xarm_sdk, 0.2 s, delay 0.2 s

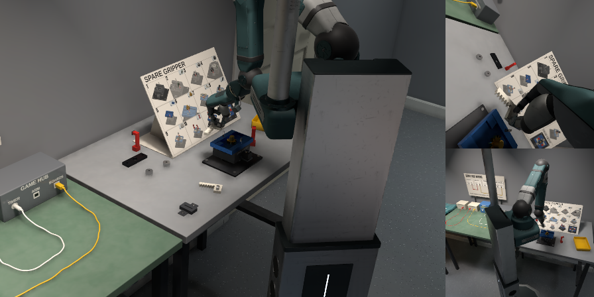R 388 244 159, 23 -13 -96, 57 82 3, 2, tips 15 32 125, 17 55 126, 6 44 67. Base. Camera -1306 515 1017, 86 -15 -49, -14 -99 6
arm.set_servo_cartesian([388.0, 243.8, 159.3, 178.5, 15.2, 144.8])
arm.set_gripper_position(22)
arm.move_thumb(15.3, 32.3, 124.6)
arm.move_index(16.7, 55.2, 125.6)
arm.move_middle(6.4, 44.2, 66.9)
base.move(0.0, 0.0, 0.0)

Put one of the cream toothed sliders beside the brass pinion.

arm.set_servo_cartesian([421.0, 187.4, 151.9, 178.2, 14.4, 134.6])
arm.set_gripper_position(5)
arm.move_thumb(16.1, 37.6, 123.4)
arm.move_index(17.5, 49.6, 123.7)
arm.move_middle(6.4, 44.2, 66.5)
